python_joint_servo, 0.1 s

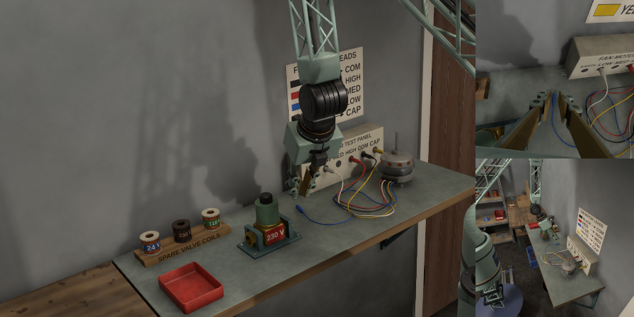R joints -8 44 143 20 -35 5, 657 20 72, 47 -13 -87, -28 -96 -1, 22. Torso joints 231. Base. Camera -372 822 697, 80 -48 -37, -54 -83 -10
arm.servo_j([-0.137, 0.760, 2.494, 0.343, -0.618, 0.090])
arm.gripper.move(0.022)
torso.move(0.231)
base.move(0.000, 0.000, 0.000)

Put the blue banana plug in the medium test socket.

arm.servo_j([-0.142, 0.793, 2.492, 0.345, -0.646, 0.094])
